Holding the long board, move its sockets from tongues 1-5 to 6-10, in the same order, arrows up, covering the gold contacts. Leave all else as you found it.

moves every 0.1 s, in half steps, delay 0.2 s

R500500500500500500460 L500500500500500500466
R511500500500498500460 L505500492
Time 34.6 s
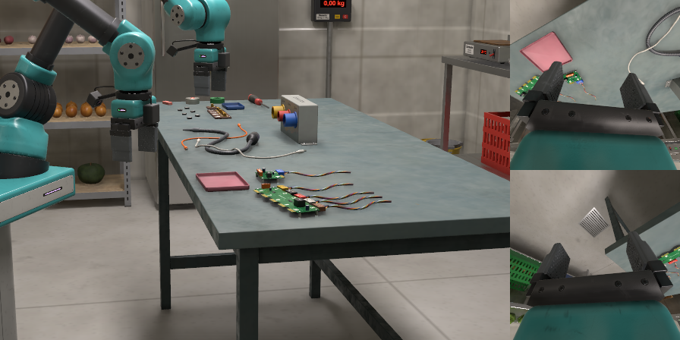C513 R441586663499600501535500594094 L472572794500600501535500594094

R526500501500496500460 L512500476500498500500
R553502503499482498460 L526504451497492499500
R581504505498462494463 L540506425492482497500
R593508507497442493500 L549510409487468494500
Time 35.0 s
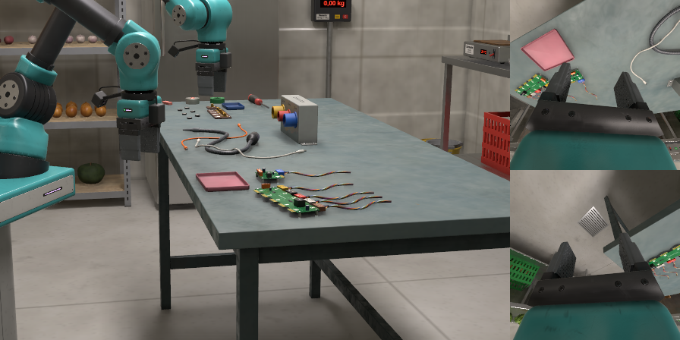C513 R445586663499600501532500595067 L473572790500600500534500594067

R590508506495424491500 L553514403483456494500
R580508508492414490500 L551518404479448495500
R576510509489408489500 L549520404474438495500
R567512509487406488500 L548522411469432497500
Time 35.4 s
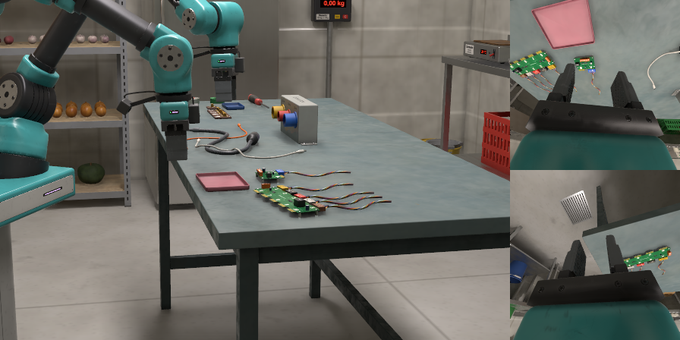C513 R464587664505600499485502599035 L484574771505599491508509599060

R563514508483402489500 L548524411466430500500
R559512508481402490500 L545526416463428503500
R553512510480404493500 L541526422460428507500
R553514510477402491500 L541530422455426511500
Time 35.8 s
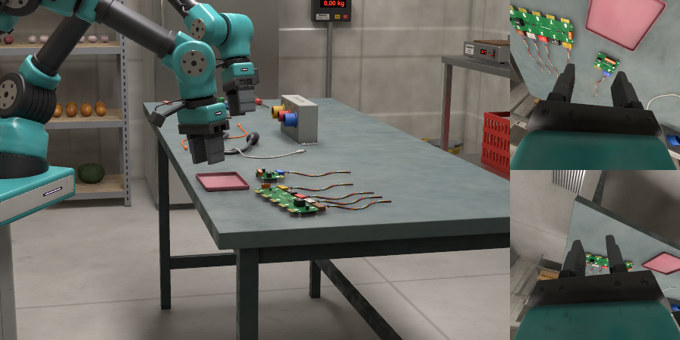C513 R479590666514599496424514564035 L494580751514596474461529587060

R549516509476402492500 L540532425454428513500
R547516510472404494500 L539532429451432519500
R547516510469404492500 L539534429448434522500
R545518511468406495500 L538536432447436524500
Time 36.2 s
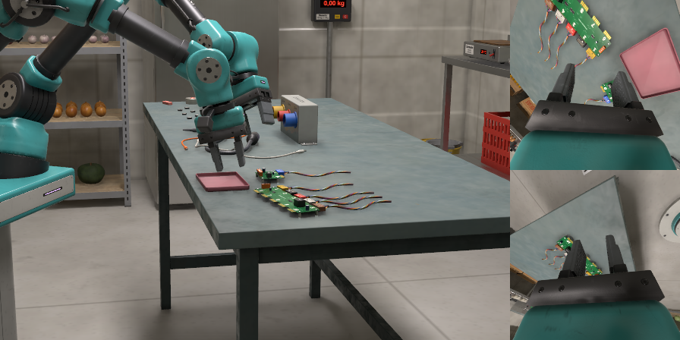C513 R490593668524597494403523494035 L502586734525586455421544542060

R544522509466406496500 L538540430446438527500
R543526511464408496500 L536546433449444528500
R541530512464412495500 L535550435451454529500
R538536515469428497500 L532550445462466523500
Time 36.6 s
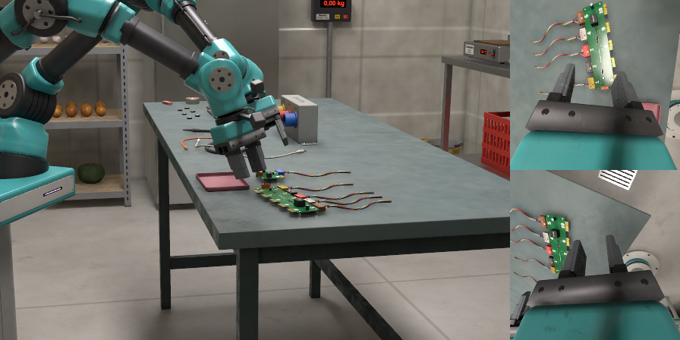C513 R500598670533594491433517428035 L510594719534571439406532485060

R528538513480454499500 L523542459479482512500
R519534510489476498500 L513532473491492505500
R508522505 L506520489496498501500
R501510502 L503510497
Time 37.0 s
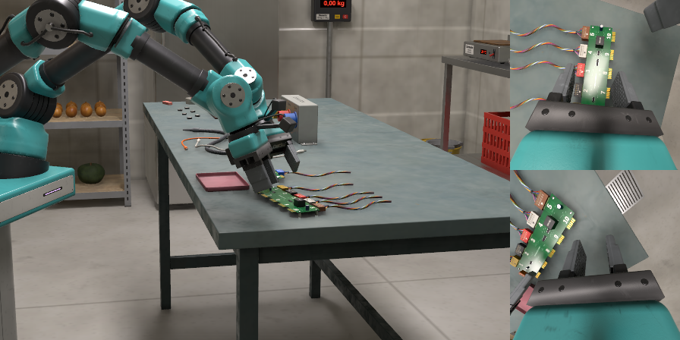C513 R507605673539592490473501404035 L515605708538562431409512460060

hold
hold
R500500500
hold
hold
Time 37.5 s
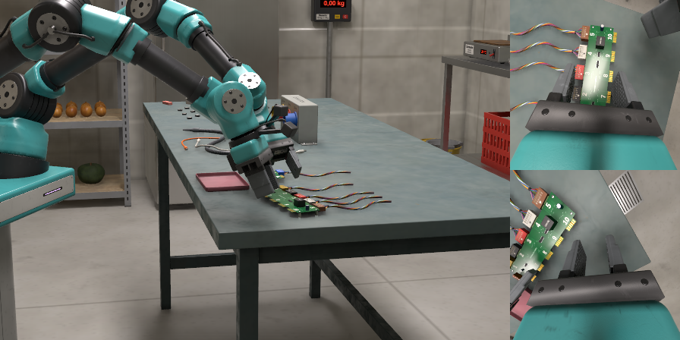C513 R507608673539591489474500404035 L516606707538561431409511460060

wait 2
L500506496
L498512490
L498528490
L499538492
L500540496500502500500
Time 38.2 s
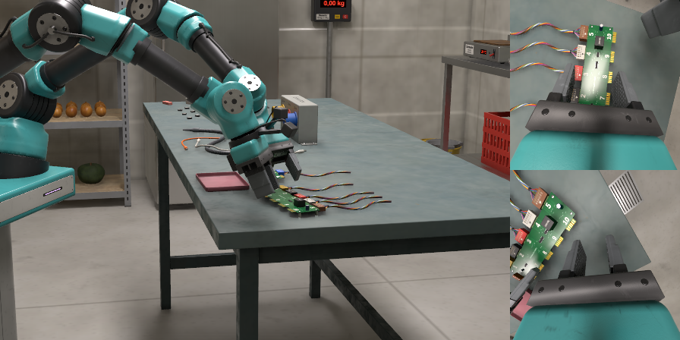C513 R507607673540591489474500404035 L515608705538561431409511460060

L499530498
L500520500500500500500
L500510500
hold
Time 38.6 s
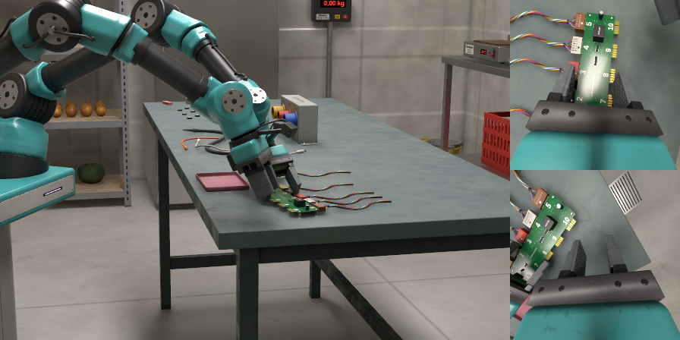C513 R507608673539591489474500404035 L515616705538561430409511461060

hold
L500506500500500500478
hold
hold
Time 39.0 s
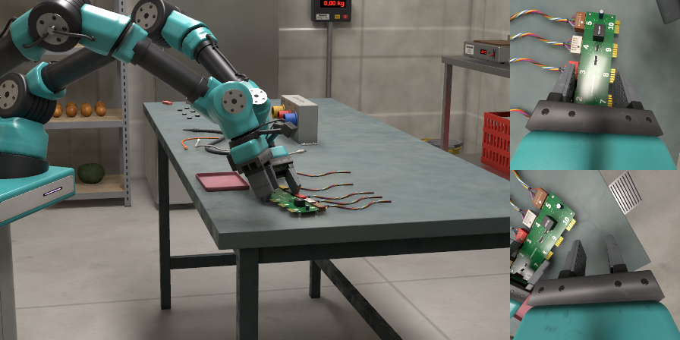C513 R507607673540591489474500404035 L515616705538561430409511460060

L500506500502500499500
hold
hold
hold
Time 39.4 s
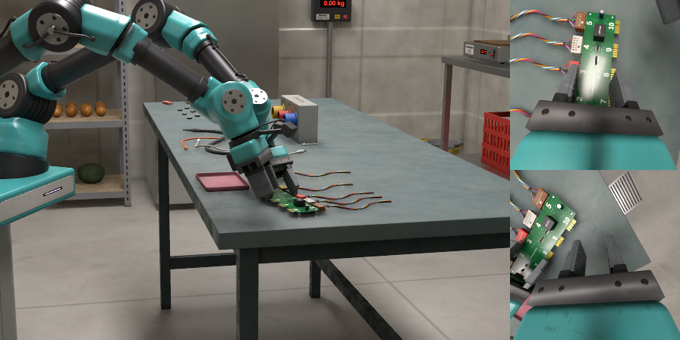C513 R507607673540591489474500404035 L515616705538561430409511460051

hold
L497506497502506499500
L492504495504514500500
L482504492507524502500
L473504487507534502500
L468502484505542502500
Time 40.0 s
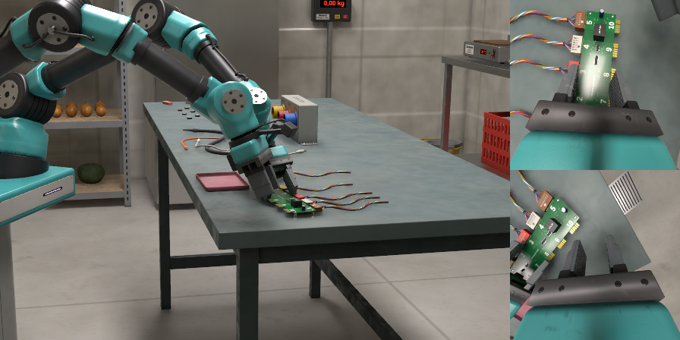C513 R507607673540591489474500404035 L514616704533562429406511466051

R500502500 L466502485504544500500
R502508499 L466502485501542502500
R506516498 L468502484498542501500
R504524499 L471502485496540501500
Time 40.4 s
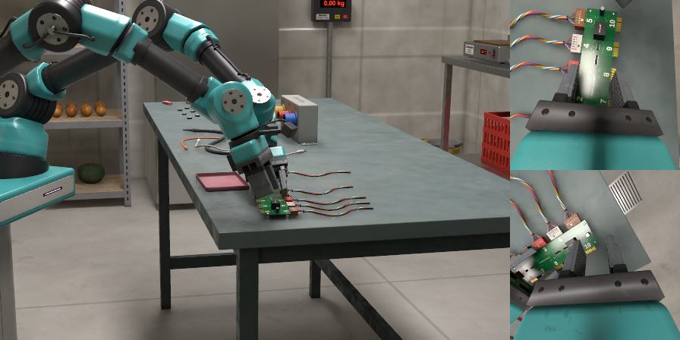C513 R507608673540591489474500404035 L507616701511565425401512496051

R502528499 L474504488494536502500
R500524500 L482504492494526500500
R500514500 L490504495496514501500
L494506496498506501500
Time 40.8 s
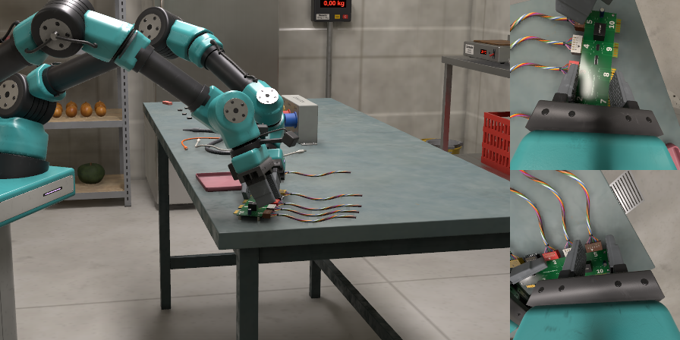C513 R508613673539591489474500404035 L501616698489562422403511523051

hold
hold
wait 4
R502506499501498502500
R502512499
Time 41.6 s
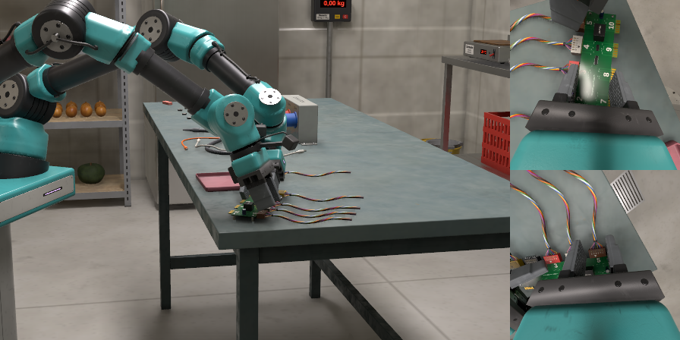C513 R508614673539591489474500404035 L501616698486561422404512526051

R502518499
R500520500
R500518500
R500510500
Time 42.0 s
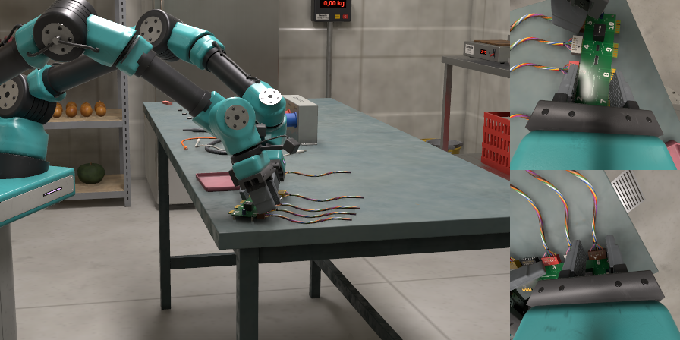C513 R508616673539592490475500403035 L501616698486561422404512526051

hold
hold
R500500500500500500483
hold
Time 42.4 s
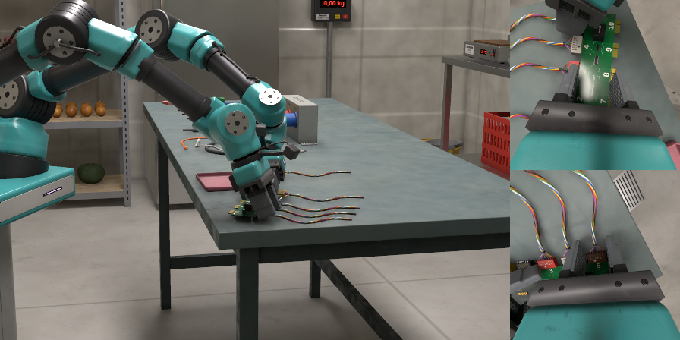C513 R508618673539592490475500403035 L501616698486561422404512526051

hold
hold
hold
hold
